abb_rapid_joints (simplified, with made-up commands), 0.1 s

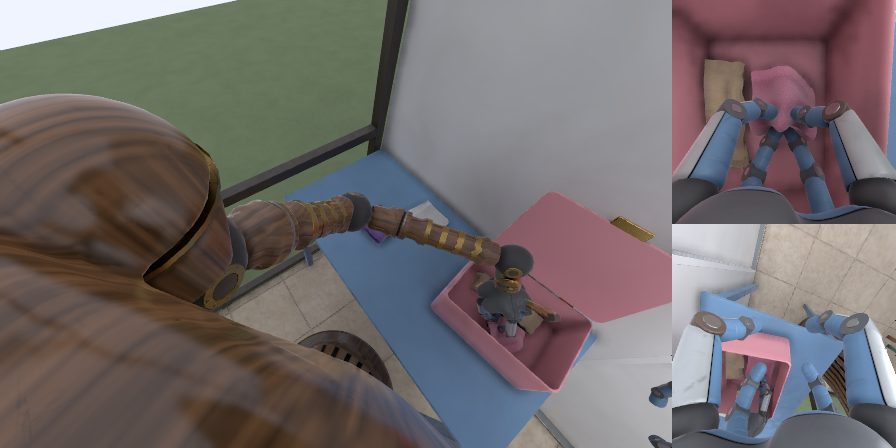R joints 102 103 -110 126 -91 67 67, 397 -580 1069, 0 0 -100, -71 71 0, 90, tips 0 -55 179, 54 0 179, 0 54 179, -54 0 179. L joints 4 49 -83 87 59 -70 110, 504 -298 880, -10 -41 -91, -84 -46 30, 16, tips 0 27 178, 28 3 178, 2 -9 178, -8 1 179. Torso joints 460. Base. Head 35 58. Camera 91 35 1686, 43 31 -85, 57 -82 0
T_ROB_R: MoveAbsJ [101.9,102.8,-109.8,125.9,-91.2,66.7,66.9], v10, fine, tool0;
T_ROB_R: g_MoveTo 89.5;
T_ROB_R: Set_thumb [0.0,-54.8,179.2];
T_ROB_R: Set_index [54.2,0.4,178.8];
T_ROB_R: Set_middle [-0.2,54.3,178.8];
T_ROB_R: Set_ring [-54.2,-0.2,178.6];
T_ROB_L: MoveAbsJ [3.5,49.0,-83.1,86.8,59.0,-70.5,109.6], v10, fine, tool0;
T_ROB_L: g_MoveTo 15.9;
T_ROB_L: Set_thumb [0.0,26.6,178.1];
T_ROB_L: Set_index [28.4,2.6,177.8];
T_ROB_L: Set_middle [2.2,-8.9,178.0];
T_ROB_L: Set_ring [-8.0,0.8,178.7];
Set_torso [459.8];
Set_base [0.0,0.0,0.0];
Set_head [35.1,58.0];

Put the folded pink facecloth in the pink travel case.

T_ROB_R: g_MoveTo 89.4;
T_ROB_R: Set_index [54.6,0.4,178.9];
T_ROB_R: Set_middle [-0.2,54.6,178.9];
T_ROB_R: Set_ring [-54.6,-0.2,178.7];
T_ROB_L: MoveAbsJ [3.5,49.3,-83.9,86.3,58.3,-71.6,109.9], v80, fine, tool0;
T_ROB_L: g_MoveTo 1.4;
T_ROB_L: Set_thumb [0.0,15.5,172.6];
T_ROB_L: Set_index [11.9,0.3,169.8];
T_ROB_L: Set_middle [-0.4,7.6,167.6];
T_ROB_L: Set_ring [9.6,-0.1,167.4];
Set_head [35.0,58.0];
